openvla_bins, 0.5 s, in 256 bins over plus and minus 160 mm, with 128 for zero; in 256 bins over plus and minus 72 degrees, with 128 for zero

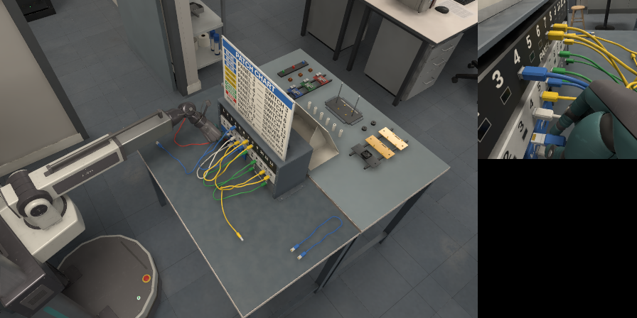R -68 -114 1657, 50 14 86, 48 78 -40, 0, tips 11 36 122, 16 60 122, 7 33 70, -8 29 64, -17 31 56. Base. Camera 1400, 0 -59 -80

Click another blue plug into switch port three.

130 127 127 132 132 122 0 128 126 129 128 130 129 128 128 128 128 128 128 128 128 128 128 128 128
